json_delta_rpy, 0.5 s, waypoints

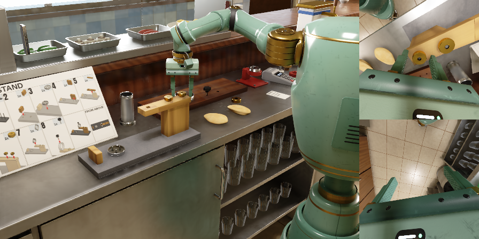R 335 -340 1183, 0 0 -100, 22 98 0, 110. L 67 569 1072, -1 0 -100, -18 98 0, 50. Base. Camera -1147 356 1557, 89 16 -43, 18 -98 1

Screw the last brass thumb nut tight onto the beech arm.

{"right": {"position": {"x": 0.1, "y": 0.0, "z": -0.1}}, "left": {"position": {"x": -0.5, "y": 0.9, "z": 0.5}, "rotation": {"roll": 0.1, "pitch": -0.1, "yaw": 64.1}}, "base": {"forward": 0.1, "left": 0.0, "turn_left": 0.0}}
